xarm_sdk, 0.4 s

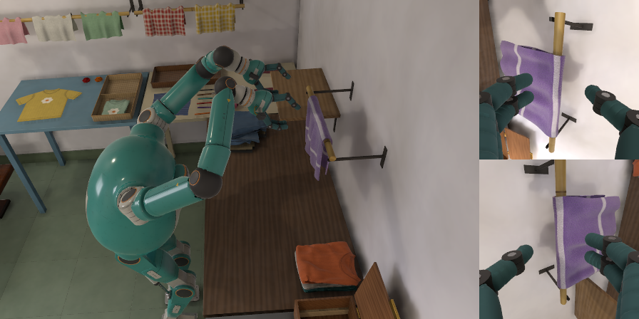R 567 -90 1401, 85 1 -52, -52 -1 -85, 59, tips 0 -39 145, 12 37 146, -12 38 146. L 564 98 1404, 85 -1 -53, 53 1 85, 59, tips 0 39 146, 12 -38 147, -12 -38 147. Base. Camera 371 -1140 2170, 2 74 -67, 100 -7 -5
right.set_servo_cartesian([566.6, -89.5, 1400.7, -121.6, -0.3, -89.3])
right.set_gripper_position(400)
right.move_thumb(0.0, -38.9, 144.9)
right.move_index(11.5, 37.3, 146.3)
right.move_middle(-11.5, 37.6, 146.2)
left.set_servo_cartesian([564.4, 98.1, 1403.8, 122.1, 0.8, 89.7])
left.set_gripper_position(401)
left.move_thumb(0.0, 38.8, 145.5)
left.move_index(11.5, -38.0, 146.9)
left.move_middle(-11.5, -37.5, 146.8)
base.move(0.0, 0.0, 0.0)

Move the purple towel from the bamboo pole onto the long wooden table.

right.set_servo_cartesian([574.7, -93.9, 1396.0, -122.0, -0.3, -89.3])
right.set_gripper_position(402)
right.move_thumb(0.0, -39.1, 145.0)
right.move_index(11.5, 37.7, 146.3)
right.move_middle(-11.5, 38.0, 146.3)
left.set_servo_cartesian([573.0, 95.3, 1399.1, 122.4, 0.8, 89.7])
left.set_gripper_position(403)
left.move_thumb(0.0, 39.1, 145.5)
left.move_index(11.5, -38.4, 147.0)
left.move_middle(-11.5, -37.6, 146.8)
base.move(0.0, -0.1, 0.0)
